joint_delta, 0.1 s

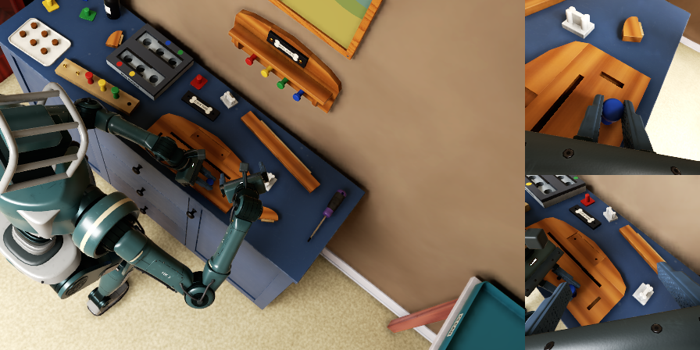R joints 14 58 25 115 -89 90 -41, 437 -364 227, 59 49 -64, 78 -55 29, 110. L joints 53 -11 -72 83 -142 59 16, 404 -280 55, 27 -70 -66, -93 -37 2, 24. Torso joints 331. Base. Camera -142 -619 1671, 39 13 -91, 62 -77 16

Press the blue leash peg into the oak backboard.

L501501498501500505500511 B500500500
